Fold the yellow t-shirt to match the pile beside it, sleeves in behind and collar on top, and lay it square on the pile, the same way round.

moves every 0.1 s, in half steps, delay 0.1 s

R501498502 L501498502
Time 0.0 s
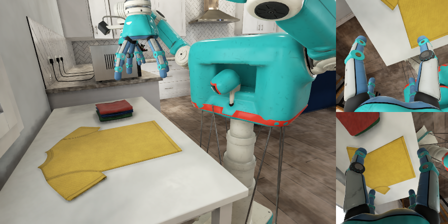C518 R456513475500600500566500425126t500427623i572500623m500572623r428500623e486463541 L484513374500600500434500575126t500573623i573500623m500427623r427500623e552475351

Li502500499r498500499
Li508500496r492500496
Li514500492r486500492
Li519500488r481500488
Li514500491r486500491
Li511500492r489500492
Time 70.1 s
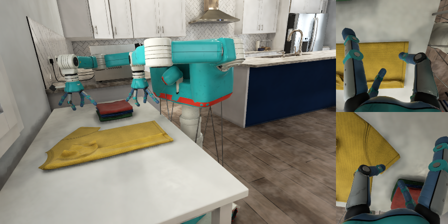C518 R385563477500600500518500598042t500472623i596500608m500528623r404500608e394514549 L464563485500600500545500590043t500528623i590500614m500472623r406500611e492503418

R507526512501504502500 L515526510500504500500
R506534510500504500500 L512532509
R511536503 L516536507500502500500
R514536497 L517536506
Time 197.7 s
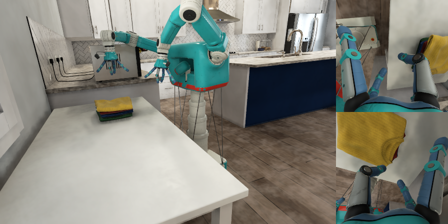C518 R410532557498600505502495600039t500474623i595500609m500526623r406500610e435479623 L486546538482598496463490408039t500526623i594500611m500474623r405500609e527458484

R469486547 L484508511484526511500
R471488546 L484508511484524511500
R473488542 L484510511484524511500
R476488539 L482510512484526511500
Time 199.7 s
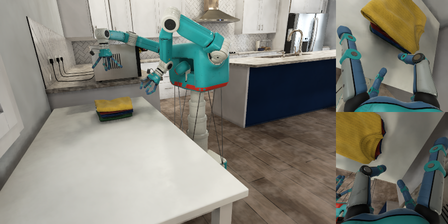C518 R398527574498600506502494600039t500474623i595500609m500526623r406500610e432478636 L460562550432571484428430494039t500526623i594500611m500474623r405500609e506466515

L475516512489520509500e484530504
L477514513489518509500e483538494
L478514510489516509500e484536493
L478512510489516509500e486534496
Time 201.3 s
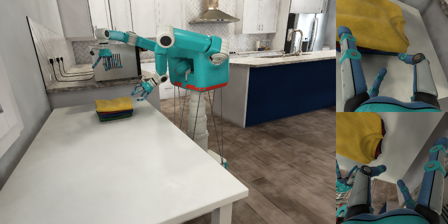C518 R398527574498600506502494600039t500474623i595500609m500526623r406500610e432478636 L445572557418558496445424534039t500526623i594500611m500474623r405500609e499483515

L486504503
L483504503
L480504502
L480502502500498500500e496520493
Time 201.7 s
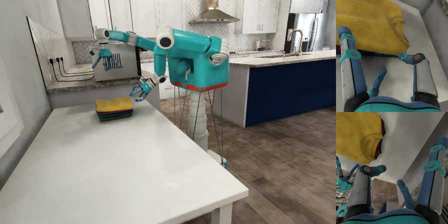C518 R398527574498600506502494600039t500474623i595500609m500526623r406500610e432478636 L441573557418558496445424533039t500526623i594500611m500474623r405500609e498485515

L480502502e496524489
L479500500e497520490
L481498499
L482496501
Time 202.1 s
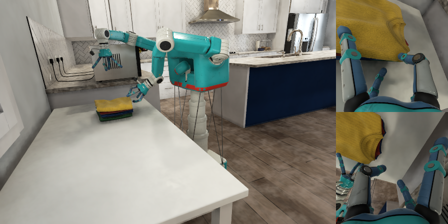C518 R398527574498600506502494600039t500474623i595500609m500526623r406500610e432478636 L437574557418558496444424533039t500526623i594500611m500474623r405500609e497489513

L482498501
L485498502
L488498500
L491498500
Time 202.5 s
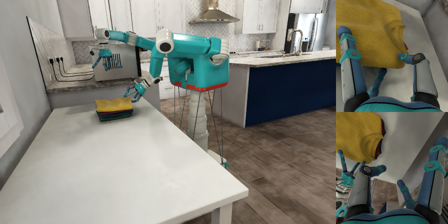C518 R398527574498600506502494600039t500474623i595500609m500526623r406500610e432478636 L433574557418558496444424533039t500526623i594500611m500474623r405500609e497490513

hold
hold
hold
L500496500t500495500i502500498m500505500r499500499
hold
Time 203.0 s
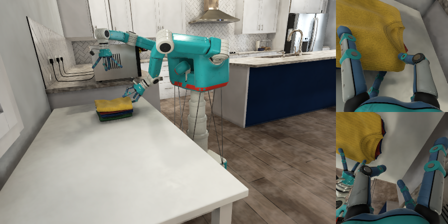C518 R398527574498600506502494600039t500474623i595500609m500526623r406500610e432478636 L431574557418558496444424533039t500526623i594500611m500474623r405500609e497491514

L497498499t500495500m500505500
Lt500495500m500505500
L497498499t500495500m500505500
Lt500495500m500506500
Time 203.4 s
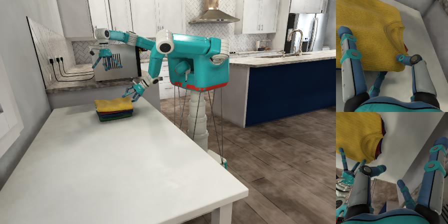C518 R398527574498600506502494600039t500474623i595500609m500526623r406500610e432478636 L431574557418558496444424533028t500520623i593500611m500479623r405500610e497491513

Lt500495500m500505500
Lt500495500m500506500
Lt500495500m500506500
Lt500495500m500506500
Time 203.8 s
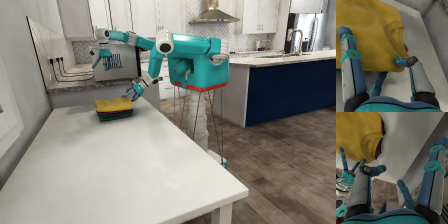C518 R398527574498600506502494600039t500474623i595500609m500526623r406500610e432478636 L430574557418558496444424533016t500514623i593500611m500484624r405500610e497491513

Lt500495500m500506500
Lt500495500m500506500
Lt500494499m500507499
Lt500493499m500508499
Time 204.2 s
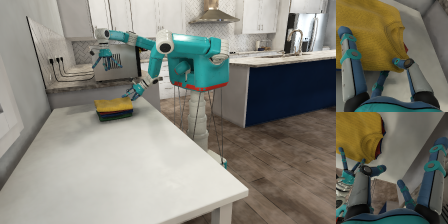C518 R398527574498600506502494600039t500474623i595500609m500526623r406500610e432478636 L430574557418558496445424533006t500509624i593500611m500490624r405500610e497491513

Lt500493499m500510501
Lt500491495m500515494r499500499
R501498502 Lt500476484i501500499m500532475r501500501
Lt500466472i498500502m500545454r504500503
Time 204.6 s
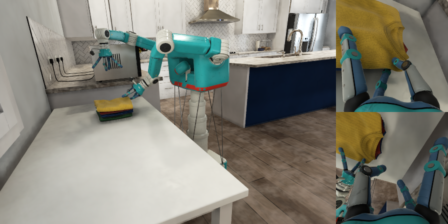C518 R398527574498600506502494600039t500474623i595500609m500526623r406500610e432478636 L430574557418557496445424533003t500509626i593500611m500493628r405500610e497491513

Lt500464469i496500504m500548449r506500505
Li495500504m500548450r506500504
Li495500503r505500504
L501496502i497500502r506500504
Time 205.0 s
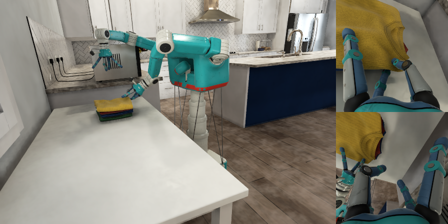C518 R398528575498600506502494600039t500474623i595500609m500526623r406500610e432478637 L430574557418557496445424533001t500508625i589500615m500493627r410500614e497491513

L501494502i498500501r506500504
L501490502i495500503r503500502
L503488501r503500502
L503488501i495500503
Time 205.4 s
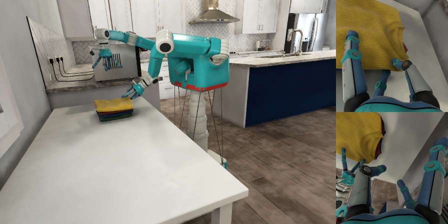C518 R398528575498600506502494600039t500474623i595500609m500526623r406500610e432478637 L430573557418558496444424533001t500508625i585500617m500494627r417500618e497490513

L501490502
L500492504
L500492504i498500501r499500499
L499492503
